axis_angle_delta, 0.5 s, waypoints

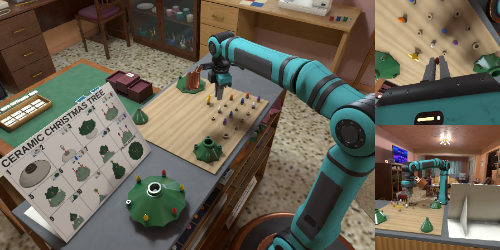R 502 -322 114, 0 -1 -100, -69 72 -1, 11. Camera 227 590 812, 31 -67 -67, -91 -41 -1

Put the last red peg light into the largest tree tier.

position: 3.4 20.8 0.5; rotation: 0.16 0.01 -0.99 3.3; gripper: 0.8
